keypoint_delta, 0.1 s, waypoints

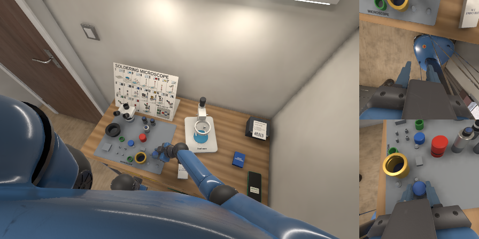R -137 914 320, -64 74 18, 27 0 96, 35. L -181 794 101, 1 100 5, 95 0 -30, 42. Base. Camera 942, 0 86 52, 100 0 0

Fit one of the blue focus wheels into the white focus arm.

R500500500502500509498500493 L500500500500500500500500500 B500500500
